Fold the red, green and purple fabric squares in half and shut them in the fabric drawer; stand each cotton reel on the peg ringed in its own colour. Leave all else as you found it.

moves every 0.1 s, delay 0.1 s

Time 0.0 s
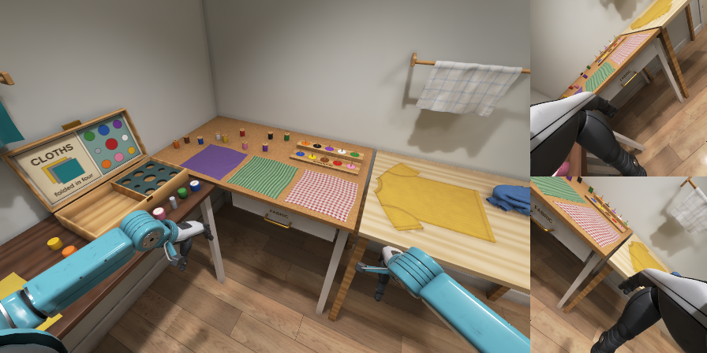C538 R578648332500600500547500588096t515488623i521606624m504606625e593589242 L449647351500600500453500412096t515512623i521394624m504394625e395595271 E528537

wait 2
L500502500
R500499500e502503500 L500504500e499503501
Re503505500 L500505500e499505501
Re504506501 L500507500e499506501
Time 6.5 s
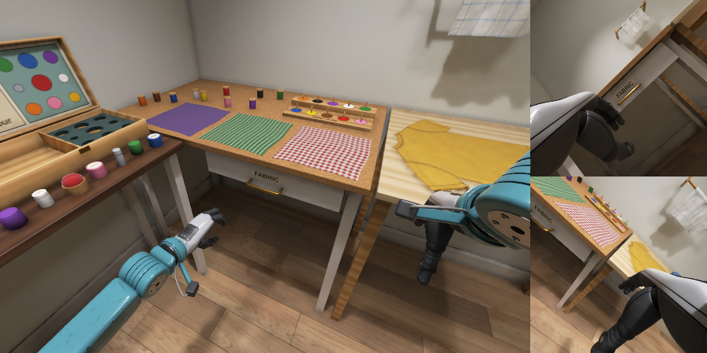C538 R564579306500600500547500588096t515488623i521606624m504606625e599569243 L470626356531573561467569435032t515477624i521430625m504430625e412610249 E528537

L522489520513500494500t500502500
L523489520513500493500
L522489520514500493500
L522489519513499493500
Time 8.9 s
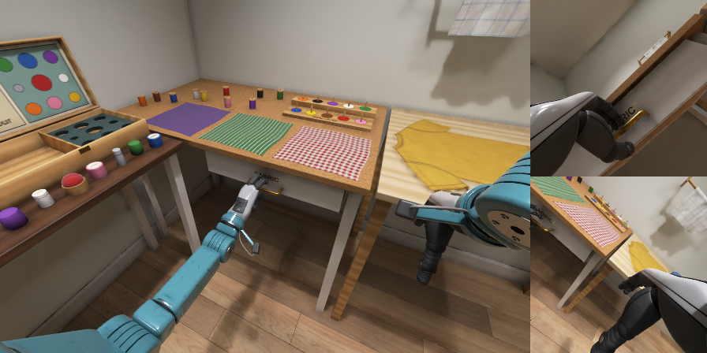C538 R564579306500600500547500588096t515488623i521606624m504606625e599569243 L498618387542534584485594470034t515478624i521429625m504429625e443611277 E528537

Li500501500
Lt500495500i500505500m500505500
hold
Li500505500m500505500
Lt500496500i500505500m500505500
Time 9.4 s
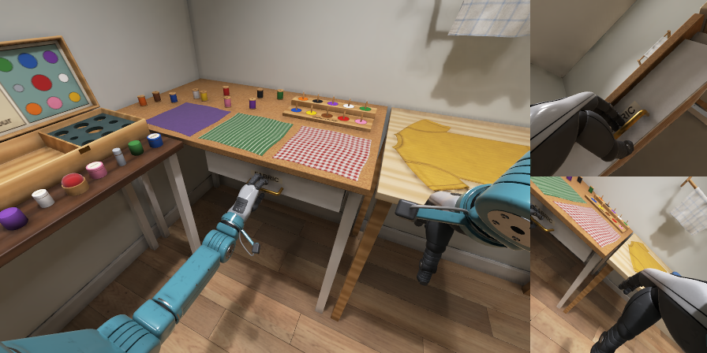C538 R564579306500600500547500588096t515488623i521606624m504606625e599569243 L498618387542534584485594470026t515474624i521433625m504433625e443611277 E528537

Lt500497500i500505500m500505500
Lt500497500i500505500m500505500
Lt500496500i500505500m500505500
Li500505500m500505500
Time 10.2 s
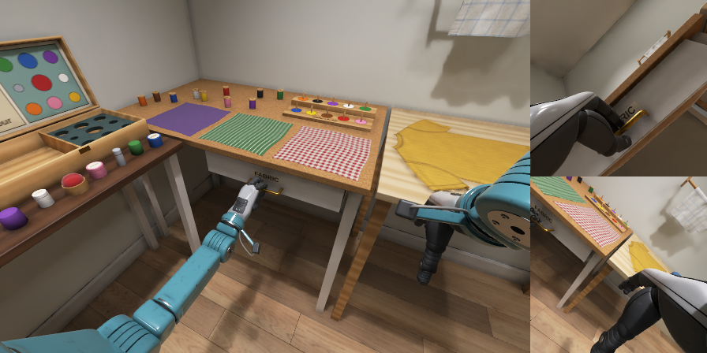C538 R564579306500600500547500588096t515488623i521606624m504606625e599569243 L498618387542534584485594470006t516466624i521445626m504445625e443611277 E528537

Lt500496500i500501499m500504500
Lt500496500
Lm500500499
Lt501489496i499511496m500505497
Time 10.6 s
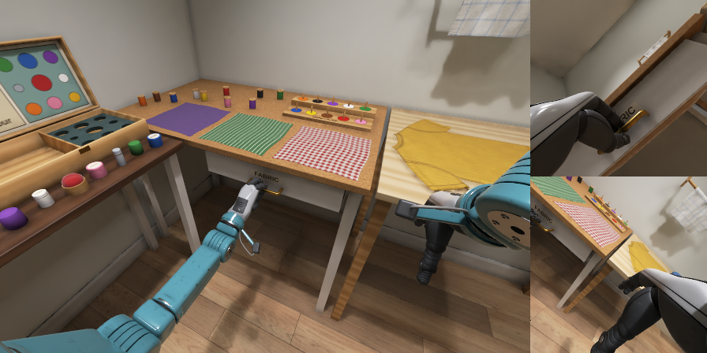C538 R564579306500600500547500588096t515488623i521606624m504606625e599569243 L498618387542534584485594469000t515462624i521445626m504448626e443611277 E528537

Lt502479491i498519493m500509495
Lt504473486i498523490m501511494
hold
hold
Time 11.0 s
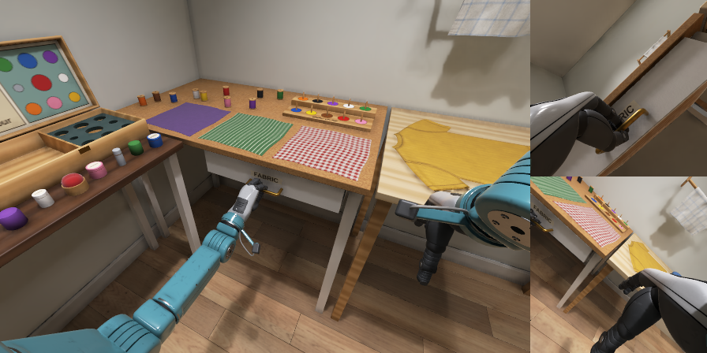C538 R564579306500600500547500588096t515488623i521606624m504606625e599569243 L498618387542534584485594469000t515458623i521450625m505453623e443611277 E528537

L497499495i498520490
L495498490m499506497
L492498484
L490499481t503475488
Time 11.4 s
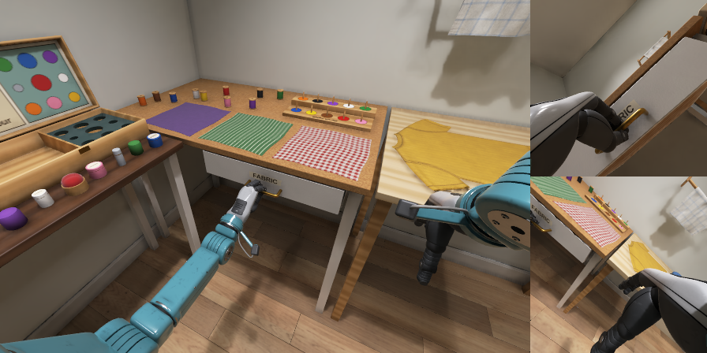C538 R564579306500600500547500588096t515488623i521606624m504606625e599569243 L496618385542534584485594469000t515458623i521450625m505454623e440613273 E528537

L489499479
L489499479
L489499479
L489499478
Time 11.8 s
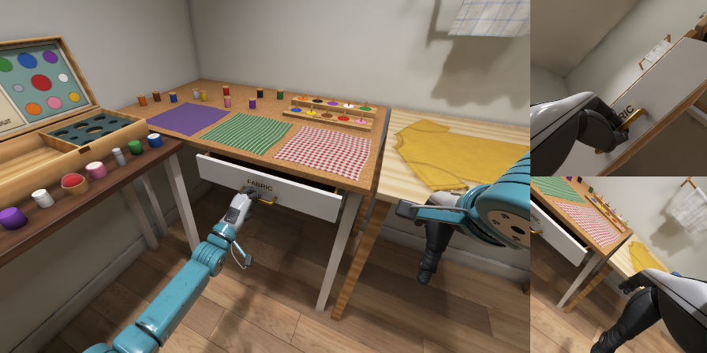C538 R564579306500600500547500588096t515488623i521606624m504606625e599569243 L492618376542534584485594469000t515458623i521450625m504454623e436615264 E528537

L489499478
L489499479
L489499479
L489499479
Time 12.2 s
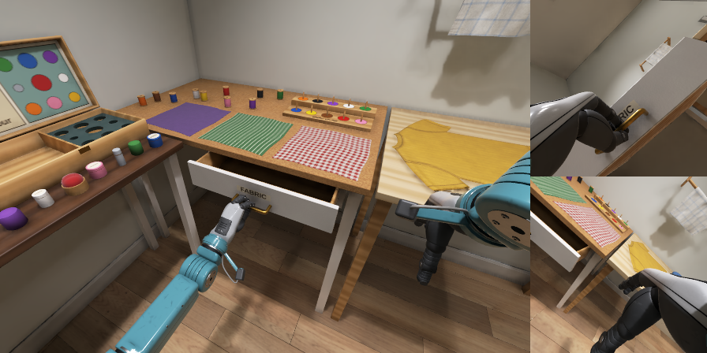C538 R564579306500600500547500588096t515488623i521606624m504606625e599569243 L488618367542534584485594469000t515458623i521450625m504454623e431616255 E528537

L489499479
L489499479
L489499479
L489499479
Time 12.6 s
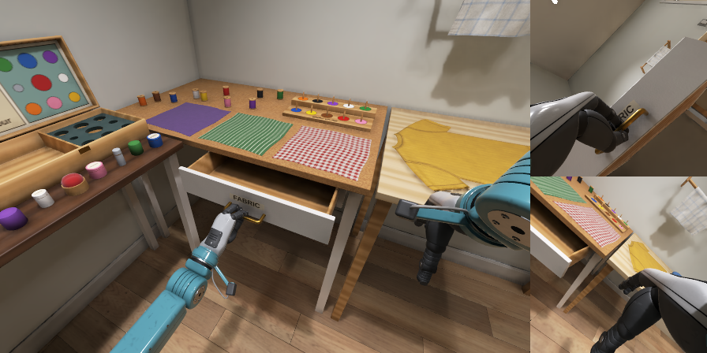C538 R564579306500600500547500588096t515488623i521606624m504606625e599569243 L483618358542534584485594469000t515458623i521450625m504454623e427615246 E528537

L489499479
L489499479
L489499478
L489499478
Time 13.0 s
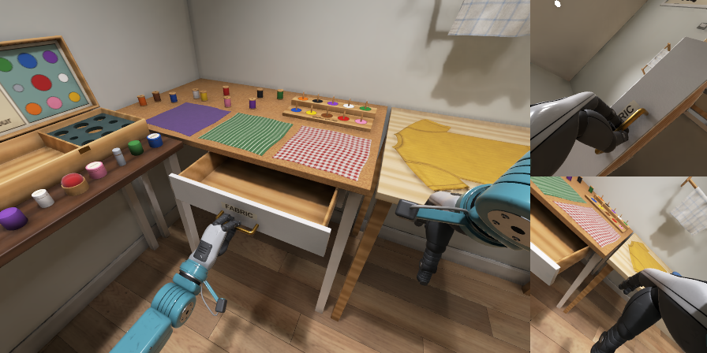C538 R564579306500600500547500588096t515488623i521606624m504606625e599569243 L479618349542534584485594469000t515458623i521450625m504454623e423613238 E528537

L489499479
L489499480
L491499483
L493499488
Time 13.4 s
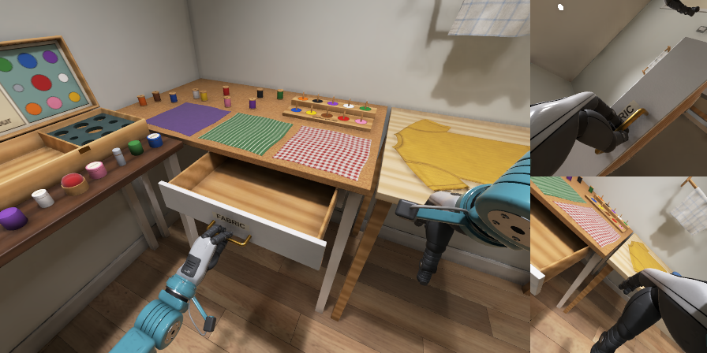C538 R564579306500600500547500588096t515488623i521606624m504606625e599569243 L474618340542534584485594469000t515458623i521450625m504454623e419610230 E528537

L496499493
hold
hold
hold
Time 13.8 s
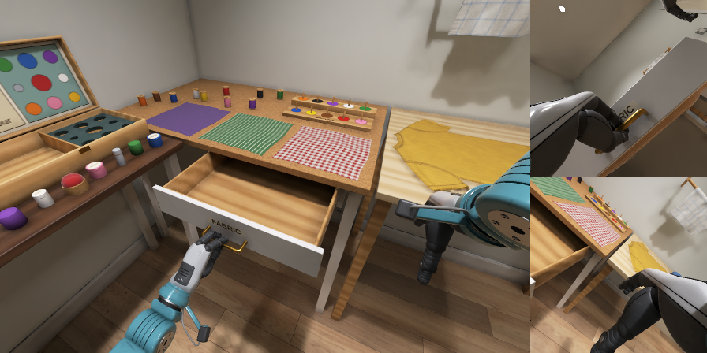C538 R564579306500600500547500588096t515488623i521606624m504606625e599569243 L473618338542534584485594469000t515459623i521450625m504454623e418610228 E528537

Lt502487495i499510496m501503499
Lt500501500i500501500m500501500
Li500499500m500499500
Lt500501500i500499500m499498500
L500500500t500501499i500498499m500497499
Lt500502500i500497500m500497500
